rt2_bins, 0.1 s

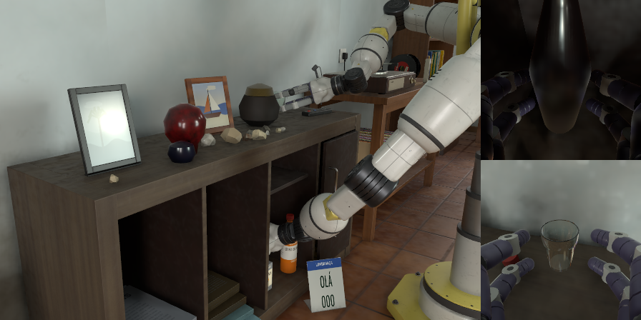R 875 -142 776, 94 12 -31, 13 -99 1, 107, tips 29 -67 235, 29 66 234, -29 66 234, -29 -66 234. L 892 272 200, 89 5 -45, 5 -100 0, 100, tips 29 63 234, 29 -63 234, -29 -63 234, -29 62 234. Camera 55 1700 1057, 48 -84 -27, -87 -50 1

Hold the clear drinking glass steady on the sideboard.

0 129 128 128 128 128 128 131 128 130 128 128 124 128 128 124 128 128 132 128 129 128 127 128 128 128 125 128 128 128 128 128 128 128 128 128 128 128 128
